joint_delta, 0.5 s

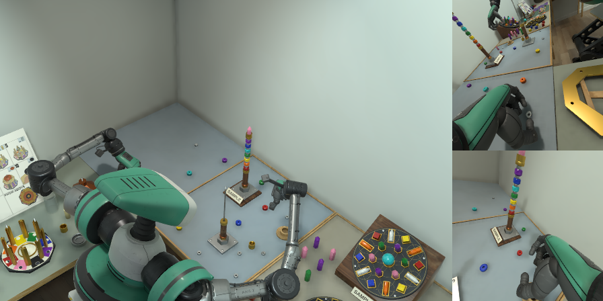R joints 96 32 -57 80 86 -74 12, 645 -52 903, -19 25 -95, 80 60 -1, 24, tips 17 20 106, 17 74 108, 6 44 74, -10 40 66, -21 40 59. L joints 111 109 -96 99 127 -83 -69, 360 472 788, -17 -10 -98, -50 86 0, 15, tips 17 -25 107, 18 -68 108, 7 -43 74, -10 -40 66, -22 -39 60. Torso joints 107. Base. Camera -414 -885 2257, 54 55 -64, 74 -68 4

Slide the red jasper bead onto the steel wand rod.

R458386450389400605535501t500499500m500500500l500500500 L492496485496501517484499t500500500m499500500r500500500l501500500 B500500500
